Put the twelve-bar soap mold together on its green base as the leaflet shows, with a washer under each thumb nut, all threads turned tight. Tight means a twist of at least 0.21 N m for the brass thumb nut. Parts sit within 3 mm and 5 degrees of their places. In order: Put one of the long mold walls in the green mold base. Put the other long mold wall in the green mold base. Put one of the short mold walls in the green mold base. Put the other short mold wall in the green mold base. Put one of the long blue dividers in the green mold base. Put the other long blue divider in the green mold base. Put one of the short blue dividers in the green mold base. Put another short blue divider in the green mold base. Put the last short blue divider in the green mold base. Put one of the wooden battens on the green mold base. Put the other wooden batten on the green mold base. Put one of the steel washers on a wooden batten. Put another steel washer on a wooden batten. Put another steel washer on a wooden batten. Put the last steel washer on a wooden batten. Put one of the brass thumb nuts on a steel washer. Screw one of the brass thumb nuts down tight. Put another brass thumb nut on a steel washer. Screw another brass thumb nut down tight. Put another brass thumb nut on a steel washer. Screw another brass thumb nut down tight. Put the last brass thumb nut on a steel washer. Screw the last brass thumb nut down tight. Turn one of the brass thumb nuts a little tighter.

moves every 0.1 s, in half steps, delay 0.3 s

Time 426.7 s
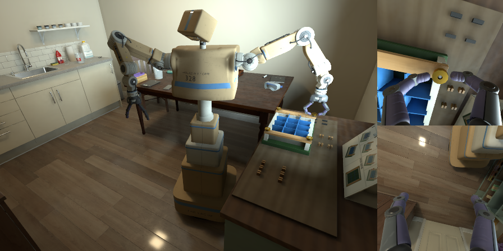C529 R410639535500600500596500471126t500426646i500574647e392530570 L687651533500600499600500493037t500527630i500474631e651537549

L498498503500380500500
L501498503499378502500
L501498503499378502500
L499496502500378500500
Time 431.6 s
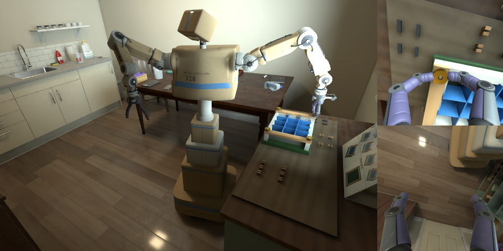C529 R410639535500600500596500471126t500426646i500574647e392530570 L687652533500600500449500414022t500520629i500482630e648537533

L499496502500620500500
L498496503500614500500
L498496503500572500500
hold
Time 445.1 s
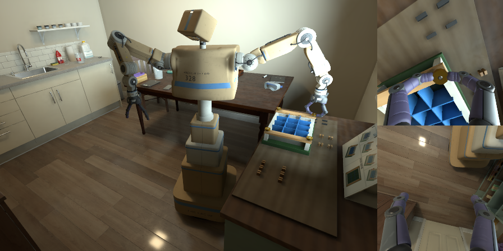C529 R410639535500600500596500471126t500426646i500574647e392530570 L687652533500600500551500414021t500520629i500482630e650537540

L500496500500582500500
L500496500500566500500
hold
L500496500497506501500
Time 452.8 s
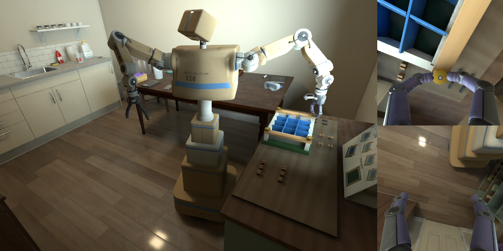C529 R410639535500600500596500471126t500426646i500574647e392530570 L687652533500600500530500595021t500520629i500482630e652540555

L498496503498620499500
L498496503500620500500
L498496503500620500500
L498496503500620500500
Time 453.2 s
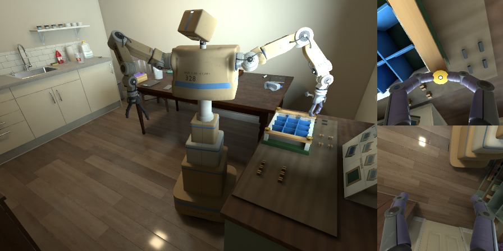C529 R410639535500600500596500471126t500426646i500574647e392530570 L687652533500600500593500537021t500520630i500482630e651538549

L498496503498620499500
L499496502498620499500
L499496502500622500500
L497496501500612500500
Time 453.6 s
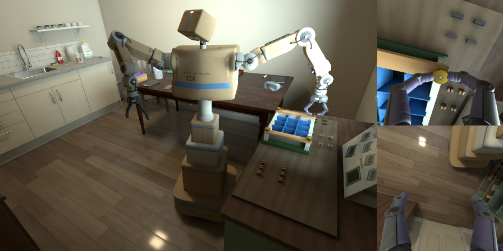C529 R410639535500600500596500471126t500426646i500574647e392530570 L687652533500600500589500453021t500520630i500482630e650536543

L499496502500572500500
L499496502498530499500
hold
hold
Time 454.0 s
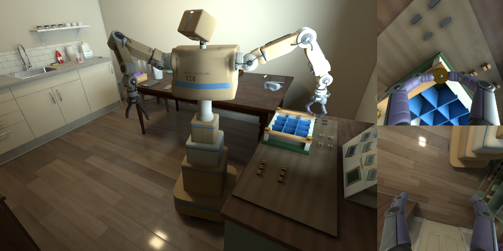C529 R410639535500600500596500471126t500426646i500574647e392530570 L686652533500600500527500404022t500520630i500482630e649537537

hold
hold
hold
L500496500
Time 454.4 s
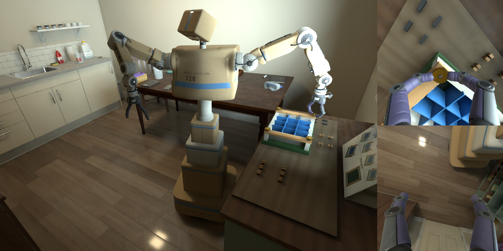C529 R410639535500600500596500471126t500426646i500574647e392530570 L687652533500600500522500403022t500520630i500482630e649536537

hold
hold
L500496500500546500500
L500496500500584500500
L500498500500566500500
L504496501
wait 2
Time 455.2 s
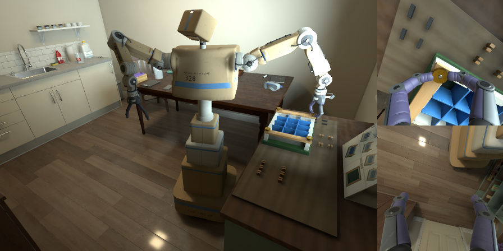C529 R410639535500600500596500471126t500426646i500574647e392530570 L686652533500600500487500401021t500519629i500482630e648537535

Lt500492495i500515492
L508496498500494500500t500497499i500506498
L508496498500472500500t500501500i500499500
L507496500498450499500t500503500i500498500
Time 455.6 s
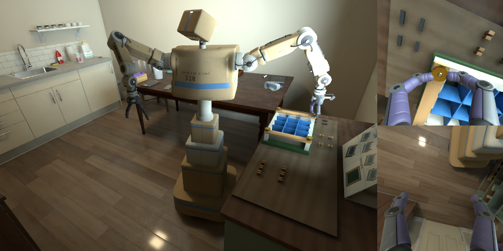C529 R410639535500600500596500471126t500426646i500574647e392530570 L686652533500600500482500402020t500519629i500482630e648537535

L507498500498438499500t500505500i500496500
L503498502500438500500t500507500i500494499
L499498502500460500500t500505500
L498496503t500502500i500497500
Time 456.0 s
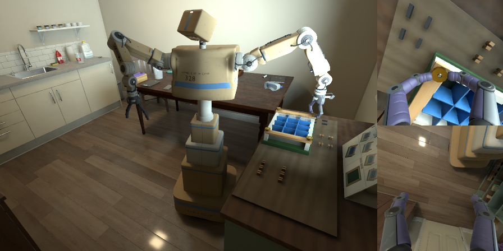C529 R410639535500600500596500471126t500426646i500574647e392530570 L687652533500600499512499401028t500522630i500478631e649537537

L498496503500496500500
hold
Li500501500
hold
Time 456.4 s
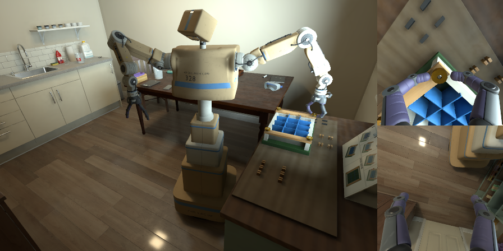C529 R410639535500600500596500471126t500426646i500574647e392530570 L687652533500600500530500405037t500527630i500473630e649536538

hold
Lt500495500i500505500
hold
Li500505500
Lt500498500i500505500
Lt500498500i500505500
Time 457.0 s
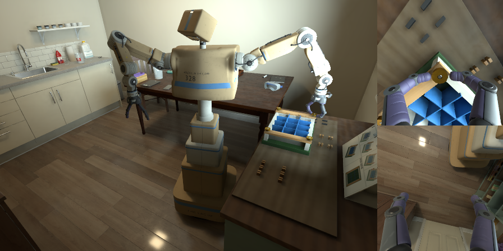C529 R410639535500600500596500471126t500426646i500574647e392530570 L687652533500600500530500405029t500523630i500477630e649537538

Lt500502500i500501500
Lt500496497i500510495
Lt500489493i500520488
Lt500484491i500526483
Li500524484
L500496500500474500500t500484492i500526484
L500496500500428500500
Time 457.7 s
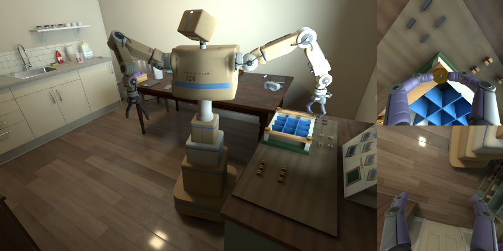C529 R410639535500600500596500471126t500426646i500574647e392530570 L687652533500600500530500405022t500520628i500482630e649537538

L500494500500394500500
L499496502500380500500
L499496502500402500500
L499496502500450500500
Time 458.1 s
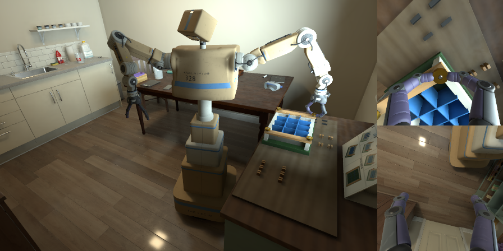C529 R410639535500600500596500471126t500426646i500574647e392530570 L687652533500600500559500419021t500519628i500482629e650537541

hold
hold
L499496502500452500500e502502518
L499496502500402500500
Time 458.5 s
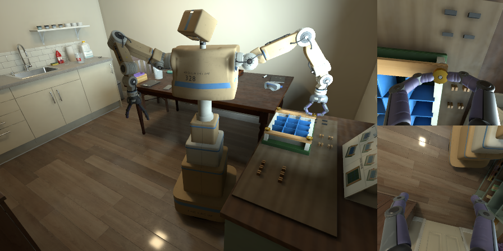C529 R410639535500600500596500471126t500426646i500574647e392530570 L687652533500600500592500461021t500519629i500482630e650537544

L499496502500380500500
L499496502500386500500
L499496502500426500500
hold
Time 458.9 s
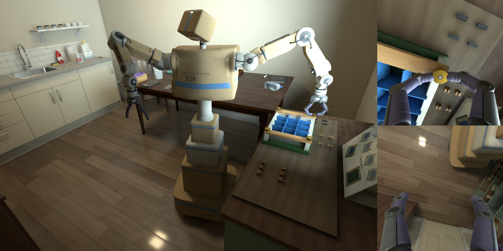C529 R410639535500600500596500471126t500426646i500574647e392530570 L687652533500600499600500504021t500519629i500482630e651538549

hold
hold
L497496501500452500500
L497496501500402500500
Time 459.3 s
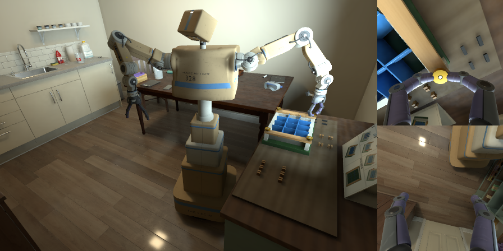C529 R410639535500600500596500471126t500426646i500574647e392530570 L687652533500600500589500546021t500519629i500482630e652538551

L498496503500382500500
L498496503499380502500
L496496502499378502500
L496496502500380500500
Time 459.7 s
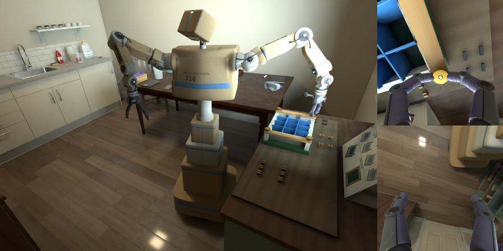C529 R410639535500600500596500471126t500426646i500574647e392530570 L687652533501600500561500579021t500520629i500482630e652540555

L496496502500382500500
L497498501500388500500
L496498502500430500500
L497496501500472500500
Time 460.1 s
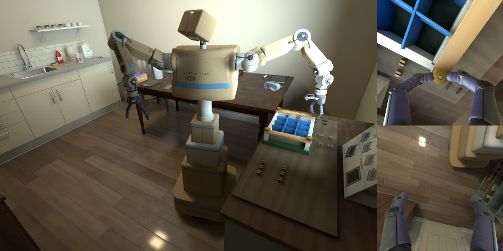C529 R410639535500600500596500471126t500426646i500574647e392530570 L687652533500600500477500597021t500520629i500482630e653544560

hold
hold
L496498499500550500500i500525485
L497498501500600500500t500486493i500523487
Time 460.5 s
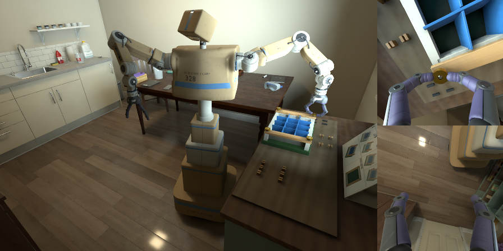C529 R410639535500600500596500471126t500426646i500574647e392530570 L687652533500600500439500579021t500520629i500482630e654545562

L497496501500620500500t500487493i500522488
L496496502500620500500i500521488
L496498502500620500500t500487493
L496498502500622500500t500488494i500520489
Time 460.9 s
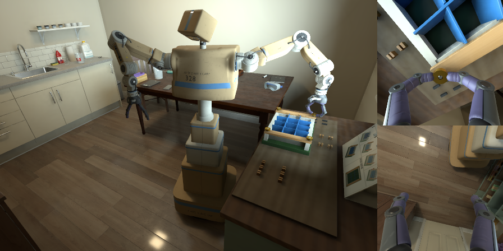C529 R410639535500600500596500471126t500426646i500574647e392530570 L687652533500600500479500598021t500520629i500482630e653543558

L496498502500622500500
L497498501500622500500
L499498502500620500500
L499498502500622500500
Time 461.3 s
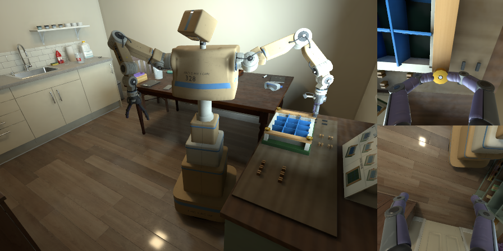C529 R410639535500600500596500471126t500426646i500574647e392530570 L687652533500600500561500579021t500520629i500482630e652539553

L499496502500618500500
L499496502500620500500
L499498502498620499500
L499496502498620499500
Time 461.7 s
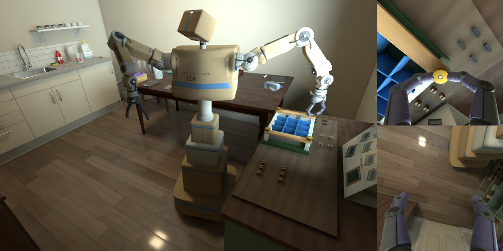C529 R410639535500600500596500471126t500426646i500574647e392530570 L687652533500600500600500503021t500520629i500482630e651537547

L499496502500620500500
L500498500500612500500
L500496500500572500500
L500496500500528500500
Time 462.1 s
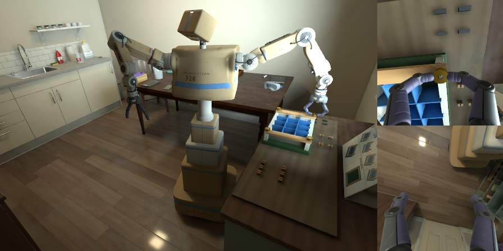C529 R410639535500600500596500471126t500426646i500574647e392530570 L687652533500600500567500426021t500520629i500482630e650536541

hold
L502496501498502499500
hold
hold
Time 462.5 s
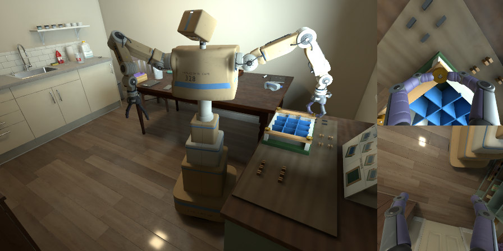C529 R410639535500600500596500471126t500426646i500574647e392530570 L686652533500600500530500405022t500520629i500482630e649537538

L502496501500544500500
L502496501500582500500
L500498500500566500500
L500498500500528500500
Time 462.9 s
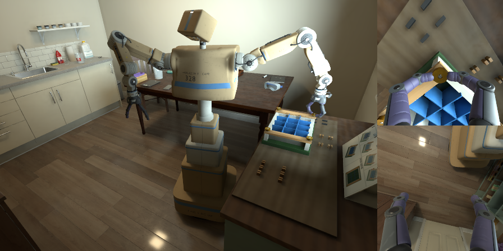C529 R410639535500600500596500471126t500426646i500574647e392530570 L686652533500600500528500404022t500520629i500482630e649537538

L500496500
hold
L500496500498506499500
L500496500498544499500
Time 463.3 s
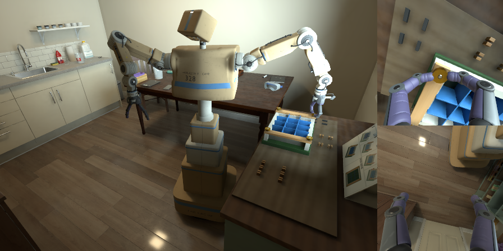C529 R410639535500600500596500471126t500426646i500574647e392530570 L687652533500600500490500401022t500520629i500482630e649537535

L500496500500576500500
L500496500500560500500
L500496500498526499500
L500496500498506499500
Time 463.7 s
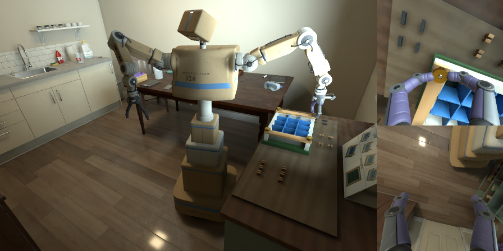C529 R410639535500600500596500471126t500426646i500574647e392530570 L687652533500600500470500405022t500520629i500482630e648537534

hold
L500496500500508500500
L500496500500544500500
L500496500500578500500
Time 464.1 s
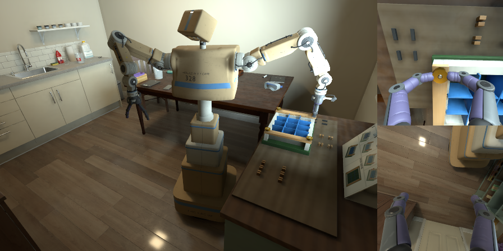C529 R410639535500600500596500471126t500426646i500574647e392530570 L687652533500600500452500412022t500520629i500481630e648538533

L498496499500564500500
L498498499
hold
hold
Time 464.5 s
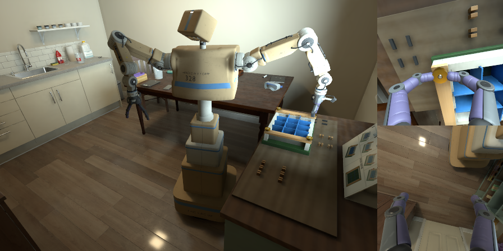C529 R410639535500600500596500471126t500426646i500574647e392530570 L687652533500600500425500434022t500520629i500481630e648538530

L498496499498546499500
L498496499498584499500
L498498499500566500500
L499498494497528501500
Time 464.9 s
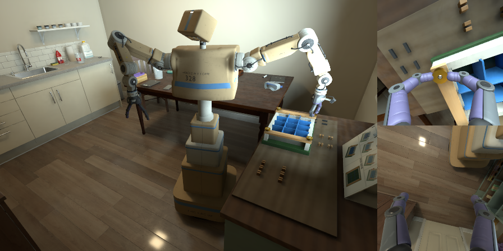C529 R410639535500600500596500471126t500426646i500574647e392530570 L687652533500600500420500439022t500520629i500481630e647539529

hold
L501496491
L501496491500500500500t500492496i500515493
Lt500497499i500506498
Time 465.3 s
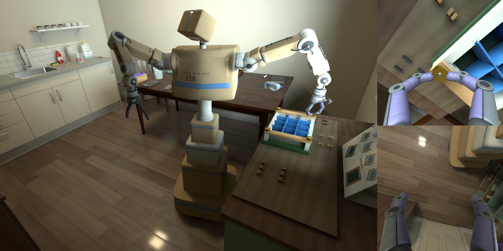C529 R410639535500600500596500471126t500426646i500574647e392530570 L687652534500600500404500473021t500519629i500482630e647540528

L501496491500492500500t500501500i500499500
L501498491498460499500t500503500i500498500
L500498493498426499500t500505500i500497500
L500496500500408500500t500507500i500495499
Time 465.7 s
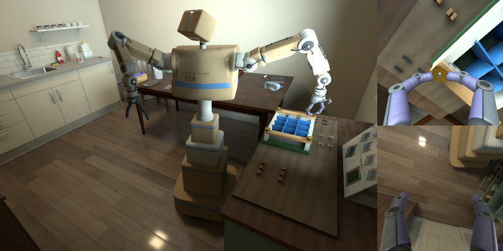C529 R410639535500600500596500471126t500426646i500574647e392530570 L687652534500600500404500472023t500519629i500480631e647540528

L498496503502408501500t500504500
L498496506500440500500i500497499
L499496504501476498500i500499500
hold
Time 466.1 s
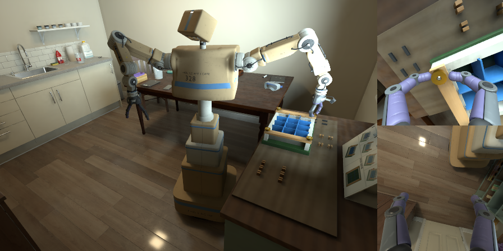C529 R410639535500600500596500471126t500426646i500574647e392530570 L687652532500600499430499428035t500526629i500475631e648538531

L499498502i500501500
Lt500495501i500505500
hold
Li500505500
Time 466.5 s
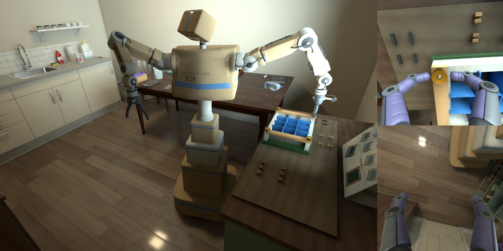C529 R410639535500600500596500471126t500426646i500574647e392530570 L687652533500600500445500416037t500527629i500473630e648538532

Lt500498500i500505500
Lt500498500i500500501
Lt500498500i500499500
Lt500501499i500502499
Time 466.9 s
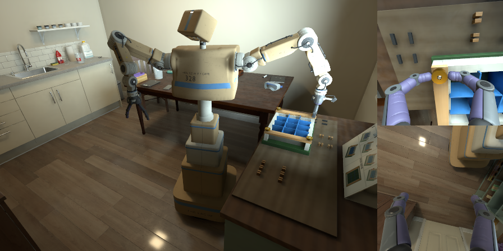C529 R410639535500600500596500471126t500426646i500574647e392530570 L687652533500600500445500417027t500522630i500478631e648538532

Lt500495497i500513494
Lt500489493i500522488
Lt500484491i500527483
L497496501500508500500i500525484
L497494501500546500500t500484491i500526484
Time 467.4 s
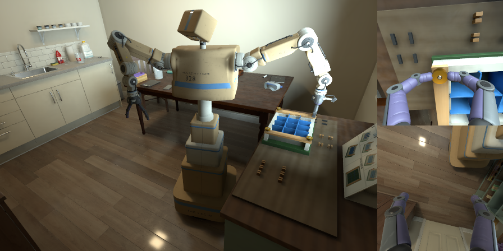C529 R410639535500600500596500471126t500426646i500574647e392530570 L687652533500600500445500417022t500520629i500481630e648538532

L497494501500588500500
L499494502498610499500
L499496502497608501500
L499496502500572500500
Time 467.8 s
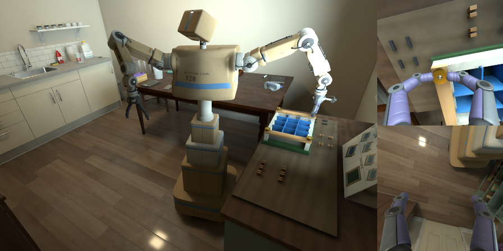C529 R410639535500600500596500471126t500426646i500574647e392530570 L687652533500600500421500438021t500519629i500481629e647539530

L499496502500528500500
hold
hold
Lt500488494i500520490
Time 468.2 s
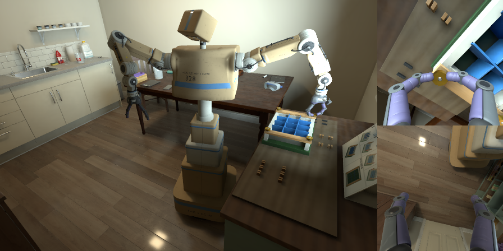C529 R410639534500600500596500471126t500426646i500574647e392530570 L687652532500600499401500485020t500519629i500482629e647540527

Lt500496498i500508497
Lt500501500i500499500
Lt500503500i500498500
Lt500505499i500497499
Lt500509501i500493500
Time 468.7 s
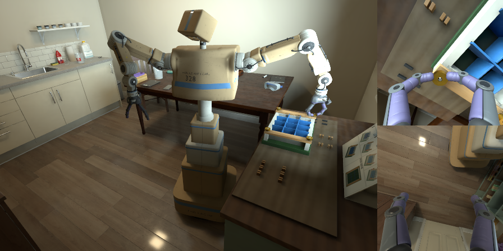C529 R410639535500600500596500471126t500426646i500574647e392530570 L687652532500600499401500486023t500520629i500480630e647540527

Li500493500
Lt500503500
L499496502500500500500i500498500
Lt500499500
